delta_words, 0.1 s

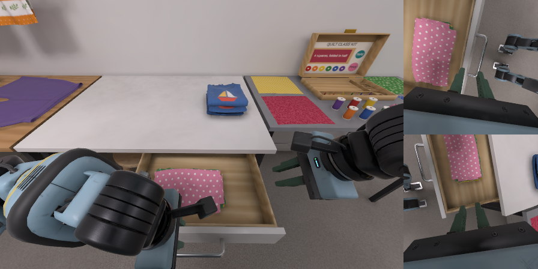R 183 310 201, -32 88 35, 0 -36 93, 22. L -50 385 106, 18 97 15, -1 16 -99, 28. Base. Head 0 42. Camera 1199, 0 67 74, 100 0 0

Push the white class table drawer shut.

R right 18 up 7 near 1 tipaway 1 L right 16 down 18 near 9 tipleft 1 B500500500
